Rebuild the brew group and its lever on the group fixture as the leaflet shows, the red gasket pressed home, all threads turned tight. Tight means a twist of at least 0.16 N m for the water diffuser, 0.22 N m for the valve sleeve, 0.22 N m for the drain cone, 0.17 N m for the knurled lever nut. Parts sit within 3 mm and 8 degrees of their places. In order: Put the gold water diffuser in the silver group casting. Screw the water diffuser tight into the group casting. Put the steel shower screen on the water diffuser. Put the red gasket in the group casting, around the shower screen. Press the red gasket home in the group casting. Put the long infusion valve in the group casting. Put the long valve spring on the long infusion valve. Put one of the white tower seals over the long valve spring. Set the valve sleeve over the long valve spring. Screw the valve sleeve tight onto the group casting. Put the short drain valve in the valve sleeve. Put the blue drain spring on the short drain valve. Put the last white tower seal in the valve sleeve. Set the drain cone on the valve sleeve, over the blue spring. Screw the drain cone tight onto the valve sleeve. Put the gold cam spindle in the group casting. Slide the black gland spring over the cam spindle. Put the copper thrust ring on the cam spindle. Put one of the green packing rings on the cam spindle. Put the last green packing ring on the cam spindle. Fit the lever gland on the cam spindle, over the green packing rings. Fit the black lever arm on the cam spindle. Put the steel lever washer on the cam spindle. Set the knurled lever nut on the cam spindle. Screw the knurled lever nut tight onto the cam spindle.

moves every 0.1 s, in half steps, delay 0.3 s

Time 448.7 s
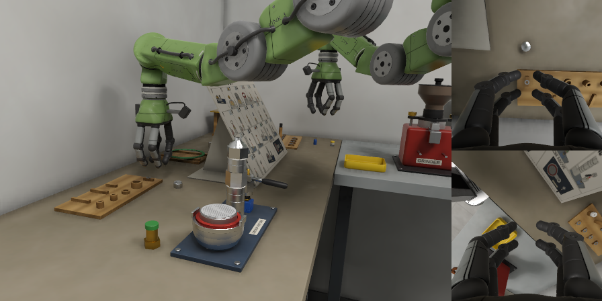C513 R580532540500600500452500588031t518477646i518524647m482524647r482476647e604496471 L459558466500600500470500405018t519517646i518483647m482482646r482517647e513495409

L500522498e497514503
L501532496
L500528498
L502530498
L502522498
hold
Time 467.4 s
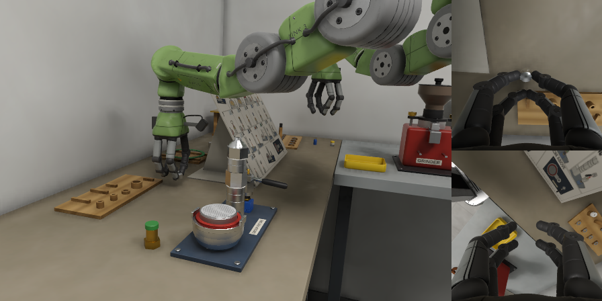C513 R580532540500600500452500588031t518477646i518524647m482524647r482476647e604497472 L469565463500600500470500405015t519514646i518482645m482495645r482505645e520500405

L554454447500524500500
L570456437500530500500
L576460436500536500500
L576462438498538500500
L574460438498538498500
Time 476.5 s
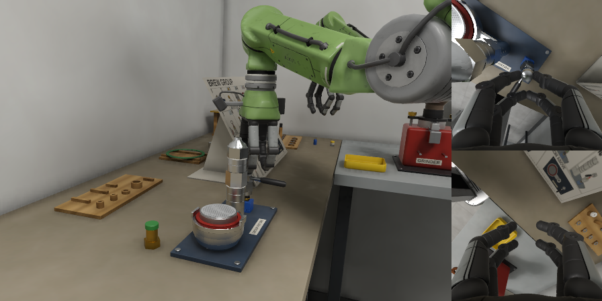C513 R580532540500600500452500588031t518477646i518524647m482524647r482476647e603496472 L518549425500600500484500599014t519515646i518485646m482495642r482505642e558498361

Lt500497499i500504499m500501500r500499500
Lt500500499i500500499m500501500r500499500
Lt500501500i500499500m500499500r500501500
L500500498500496500500t500501499i500499499m500498499
L498500500500478500500t500502500i500498500r500502500
L499500504500454500500t500503500i500497500m500497500r500503500
L496498509500422502500
L492498512500398502500t500501500m500493502r500508501
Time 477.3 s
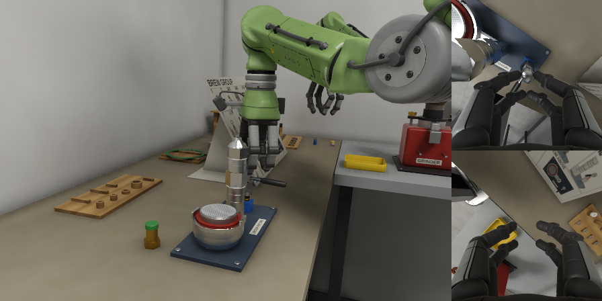C513 R580532540500600500452500588031t518477646i518524647m482524647r482476647e603496472 L518549425501600500482501598020t519518646i518483646m482492643r482508643e558498361

L490498510500386500500i500499500m500491503r500509502
L487500507500384500500m500491503r500509503
L485500505500382500500t500501500i500499500m500494502
L484500502500384500500r500504501
L483498498500384500500e494516510
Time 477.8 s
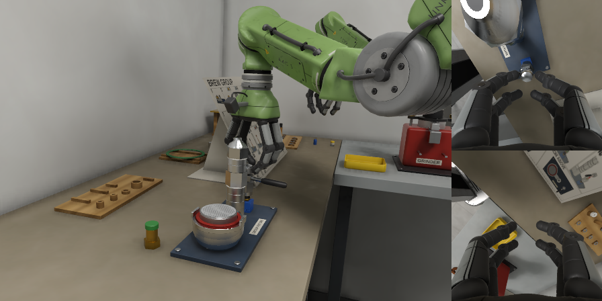C513 R580532540500600500452500588031t518477646i518524647m482524647r482476647e603496472 L516549428500600500417500556025t519521646i518480646m482484645r482516645e556503364

L485498495500388500500m500499500e494512508
L488498494500406502500m500499500e495508505
L492500494500432500500e497508503
L497500495500462500500
hold
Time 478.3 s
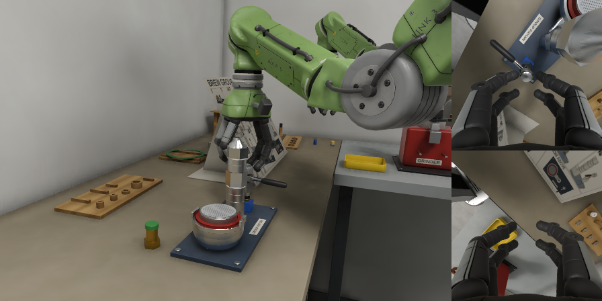C513 R580532540500600500452500588031t518477646i518524647m482524647r482476647e604496472 L511549428500600500409500459026t519522646i518479646m482479646r482521646e554507367

L500498498
hold
Lt500498500i500502500m500502500r500498500
Lt500496500i500504500m500504500r500496500
Lm500504500
L502500498500502500500t500496500i500504500m500504500r500496500
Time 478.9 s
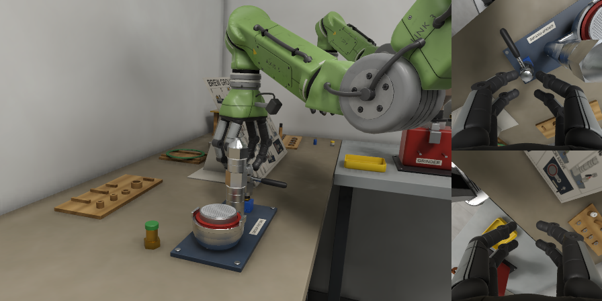C513 R580532540500600500452500588031t518477646i518524647m482524647r482476647e603496472 L510548428500600500421500438026t519521646i518479646m482479646r482521646e553508368

L502500498500506500500t500496500i500504500m500504500r500496500
L504500499500520500500t500484494i500523490m500523490r500477490
L506500501500538500500t500470483i500543472m500541472r500459473
L509500502500564500500t500466477i500547464m500541467r500460468
L513498503502584500500t500472483i500540473m500528480r500472481
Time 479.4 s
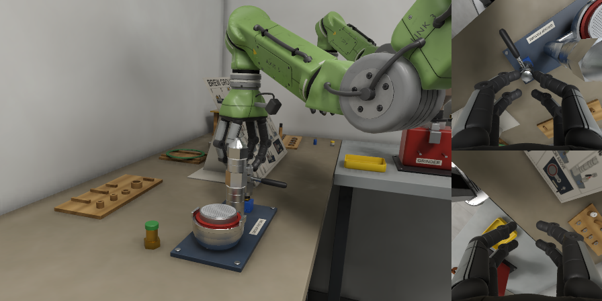C513 R580532540500600500452500588031t518477646i518524647m482524647r482476647e603496472 L510549428500600500419500441017t519516646i518483647m482485646r482515646e553508368

L516496500502594500500t499477487i500536479m500523486r500477486
L516496498500598500500t499478488i500534480m500522487r500479487
L515498495500598500500t500478489i500534481m500521488r500479488
L515498493500596500500t500479489i500533481r500480488
L514498491500596500500i500532482m500521488
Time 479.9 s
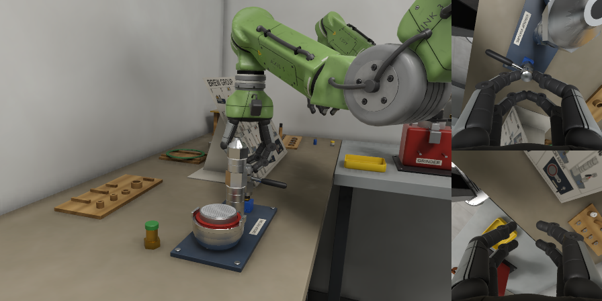C513 R580532540500600500452500588031t518477646i518524647m482524647r482476647e603496472 L513549428500600500400500503014t518515645i518485646m482495641r482505641e554506366

L512498489500598500500m500520488r500481488
L510498488500598500500
L509498486502594500500
L505498487502578500500
L504498489500558500500
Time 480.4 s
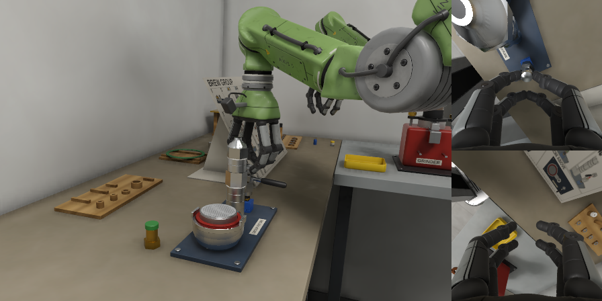C513 R580532540500600500452500588031t518477646i518524647m482524647r482476647e603496472 L517549427500600500437501578014t518515645i518485646m482495642r482505641e556502363

L503498493500532502500
hold
hold
hold
hold
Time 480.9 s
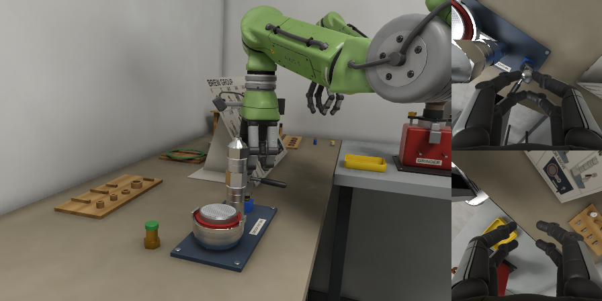C513 R580532540500600500452500588031t518477646i518524647m482524647r482476647e603496472 L518549425500600500485500599014t518515645i518485646m482495642r482505641e558498360

L500496498500500500500
hold
L502496498
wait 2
Lt500480490r500481489
Lt500484493i499525488m500515492r500485492
